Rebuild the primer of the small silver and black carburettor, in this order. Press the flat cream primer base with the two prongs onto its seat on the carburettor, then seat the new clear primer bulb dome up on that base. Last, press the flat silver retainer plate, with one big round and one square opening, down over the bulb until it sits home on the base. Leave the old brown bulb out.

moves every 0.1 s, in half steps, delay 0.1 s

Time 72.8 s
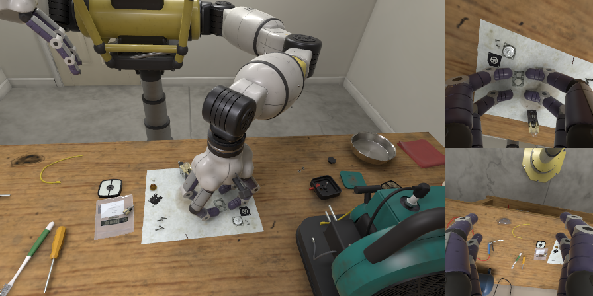C543 R369597430500600500595500530202t529383735i529616735m471616735r471384735e261539471 L507664366498600504411500454028t529527710i529473711m471474710r471526710e568593464

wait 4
L500502500t500495500i500505500m500505500r500496500
hold
Lt500495500i500505500m500505500r500496500
Lt500497500i500505500m500505500r500496500
Lt500497500i500505500m500505500r500496500
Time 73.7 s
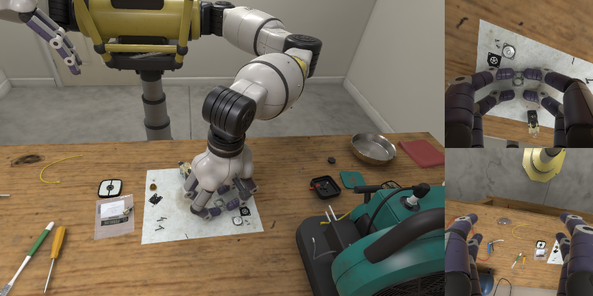C543 R369597430500600500595500530202t529383735i529616735m471616735r471384735e261539471 L507664366498600504411500454017t529521710i529478711m471479710r471522710e568593464

Lt500497500i500505500m500505500r500496500
Lt500502500i500500499m500505500r500496501
Li500500499m500505500r500496500
Lm500505500r500495500
Lm500505500r500495500
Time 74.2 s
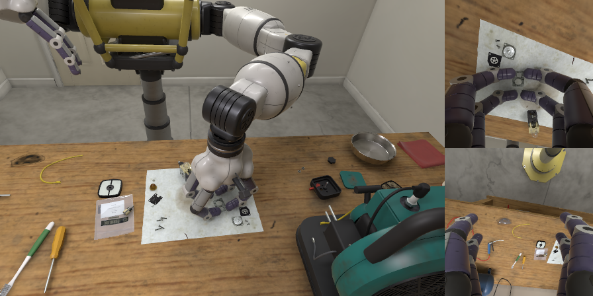C543 R369597430500600500595500530202t529383735i529616735m471616735r471384735e261539471 L507664366498600504411500454016t529522711i529480711m471486711r471516710e568593464

Lm500504500r500495500
Lt500498500m500501500r500499500
Lt500495498i500505497m500504497r500496497
Lt500494500i500505500m500502500r500496500
Lt500498499i500501499m500502499r500498499
Lt500495497i500506497m500506497r500494497
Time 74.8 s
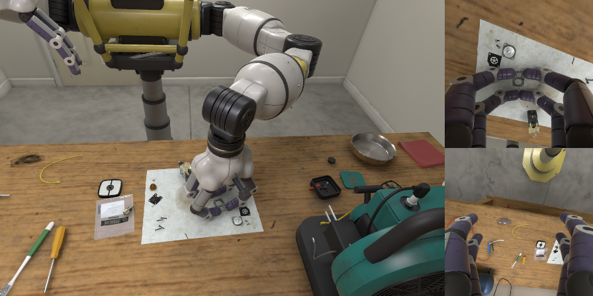C543 R369597430500600500595500530202t529383735i529616735m471616735r471384735e261539471 L507664366498600504411500454015t529520711i529480711m471490710r471512710e568593464

L500494500t500493495i500511493m500511493r500490493
L500484500t500491495i500514493m500513493r500488493
L500466500
L498446502e494464501
L490414508500498500500e488452498
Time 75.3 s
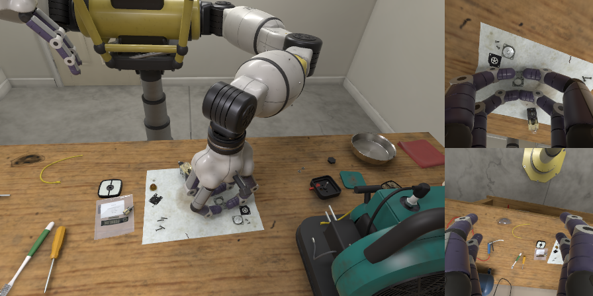C543 R369597430500600500595500530202t529383735i529616735m471616735r471384735e261539471 L507660366498600504411500454014t529520711i529480711m471491710r471511710e568592464

L480396521502496500500e489448502
L453414549500494500500
L428454577500494498500
L411486592502492498500
L409496594504492501500
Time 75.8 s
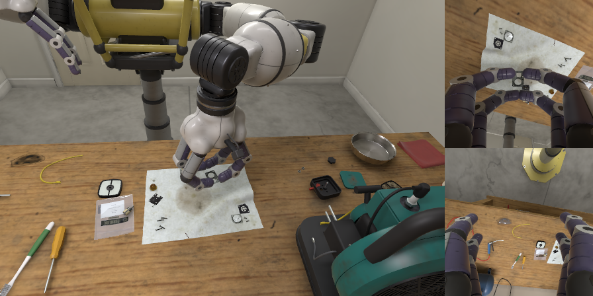C543 R369597430500600500595500530202t529383735i529616735m471616735r471384735e261539471 L498641376498600502413499451014t530520711i529480711m471491710r471511710e569581466

L413500590506494503500
L425502580506494503500
L440502563
L458502545506496503500
L477502524
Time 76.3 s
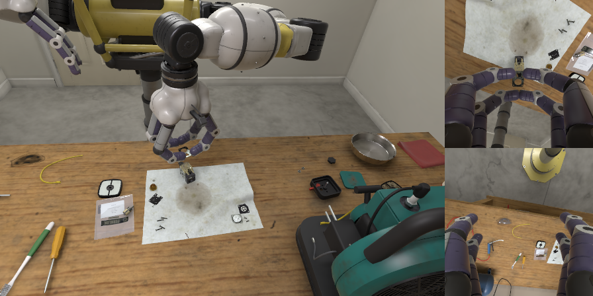C543 R369597430500600500595500530202t529383735i529616735m471616735r471384735e261539471 L478640397499600501416500446014t530520711i529480711m471491710r471511710e570580467

L492502509
hold
hold
hold
hold
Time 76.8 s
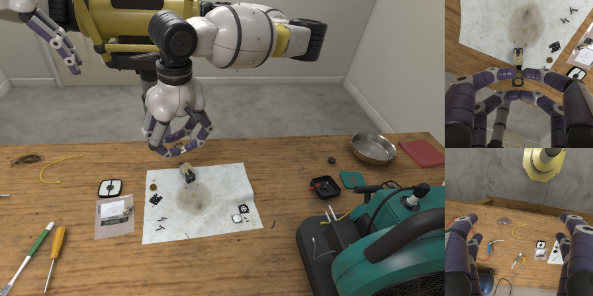C543 R369597430500600500595500530202t529383735i529616735m471616735r471384735e261539471 L475640400498600503417500445014t530520711i529480711m471491710r471511710e569581466

hold
L505506493498500500500
L511512486496500497500
L516518478495500495500
L517522474493500495500
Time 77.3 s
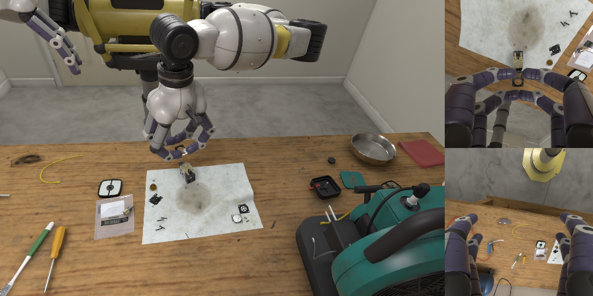C543 R369597430500600500595500530202t529383735i529616735m471616735r471384735e261539471 L476642398499600502417500445014t530520711i529480711m471491710r471511710e569581466

L519526473491500494500
L519528473
L514522480
L506516491498500500500
L502508498
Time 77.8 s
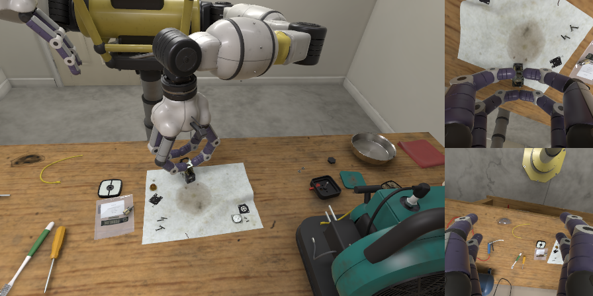C543 R369597430500600500595500530202t529383735i529616735m471616735r471384735e261539471 L480648392501600498417500445014t530520711i529480711m471491710r471511710e570583466

hold
L500500500498500500500
L500500500
L500500500
hold
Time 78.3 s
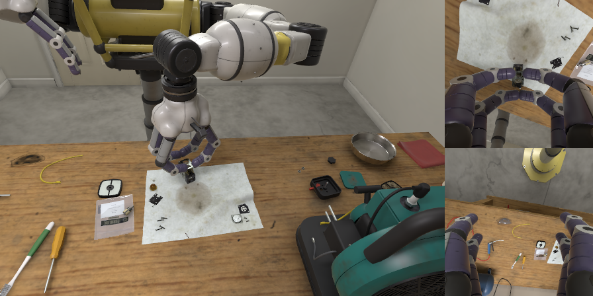C543 R369597430500600500595500530202t529383735i529616735m471616735r471384735e261539471 L480649392502600497417500445014t530520711i529480711m471491710r471511710e570584466

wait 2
L500506500
L500512500
L500514500
L500510500
L500506500
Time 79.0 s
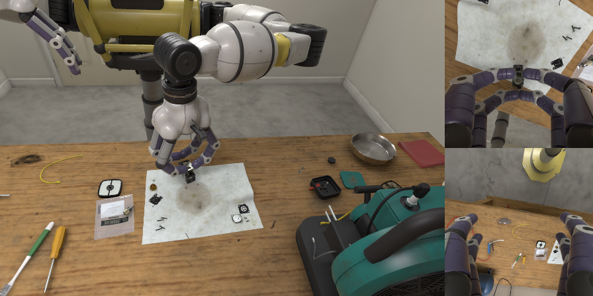C543 R369597430500600500595500530202t529383735i529616735m471616735r471384735e261539471 L481651391502600497417500445014t530520711i529480711m471491710r471511710e570585466

L500504500
hold
hold
L500500500
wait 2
L500502500
L500504500
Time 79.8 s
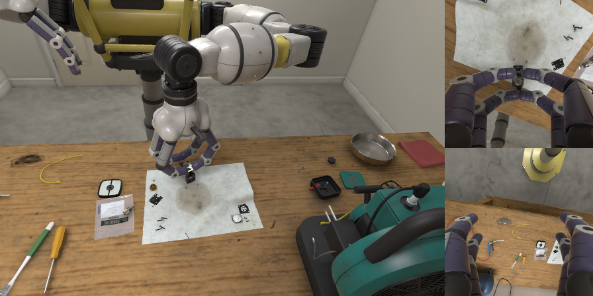C543 R369597430500600500595500530202t529383735i529616735m471616735r471384735e261539471 L481652391502600497417500445014t530520711i529480711m471491710r471511710e570585466

L500506500
L500506500
L500504500
L500504500e502494502
hold
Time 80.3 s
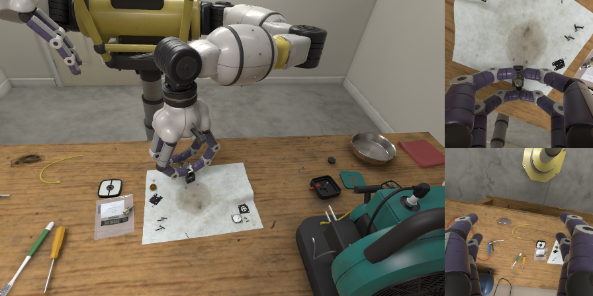C543 R369597430500600500595500530202t529383735i529616735m471616735r471384735e261539471 L481653391502600497417500445014t529520711i529480711m471491710r471511710e571586466

hold
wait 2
L500502500t500495498i500508497m500506497r500494497
L500500500t500499500i500501500m500501500r500499500
Lt500502500i500498500m500498500r500502500
Lt500505500i500495500m500496500r500504500
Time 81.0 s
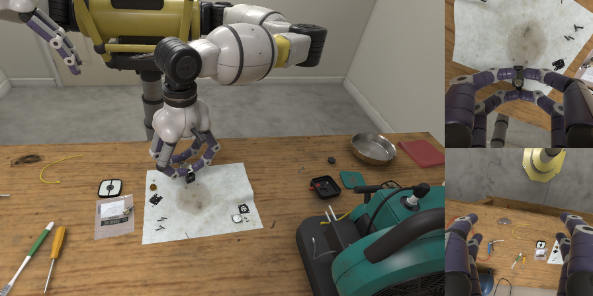C543 R369597430500600500595500530202t529383735i529616735m471616735r471384735e261539471 L481653391502600497417500445015t529520712i529480711m471490711r471512710e571585466

L500500500t500511499i500489499m500485499r500513499
L500498500t500513499i500486500m500479500r500519500
L500496500t500508500i500491500m500482500
L500494500t500503500i500496500r500510501
L500488500
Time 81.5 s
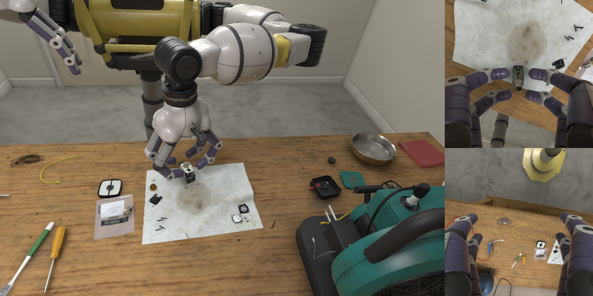C543 R369597430500600500595500530202t529383735i529616735m471616735r471384735e261539471 L481653391502600497417500445042t529534711i529466711m471469710r471531710e571585466

L500480500
L500468502
L499456504
L499438508
L499424516
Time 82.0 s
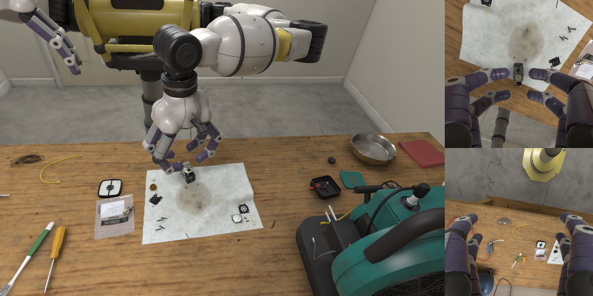C543 R369597430500600500595500530202t529383735i529616735m471616735r471384735e261539471 L480645392502600497417500445042t529534711i529466711m471467710r471533711e570582467

L498418526
L497424530e501442516
L498444526e499436518
L499460518e498452514
L498480510
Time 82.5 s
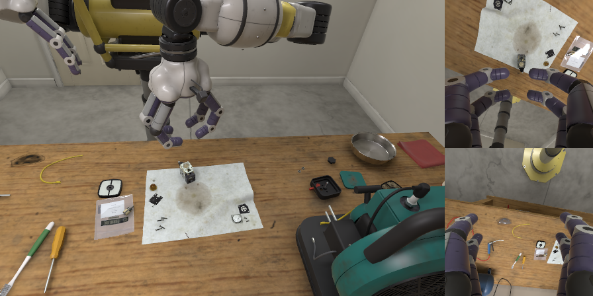C543 R369597430500600500595500530202t529383735i529616735m471616735r471384735e261539471 L480627398502600496417500445042t529534711i529466711m471467710r471533711e570569470

hold
hold
hold
hold
hold
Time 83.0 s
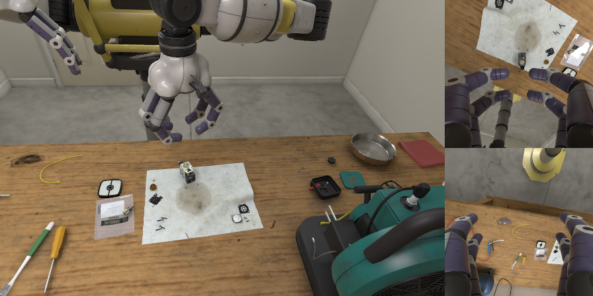C543 R368597430500600500595500530202t529383735i529616735m471616735r471384735e261539471 L480625399502600497417500445042t529534711i529466711m471467710r471533711e570567471

hold
hold
hold
hold
hold
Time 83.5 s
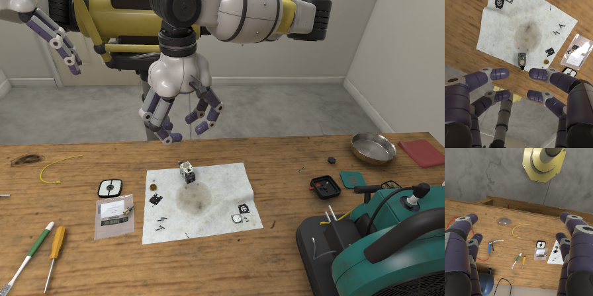C543 R369597430500600500595500530202t529383735i529616735m471616735r471384735e261539471 L480625399502600497417500445042t529534711i529466711m471467710r471533711e570567471

done
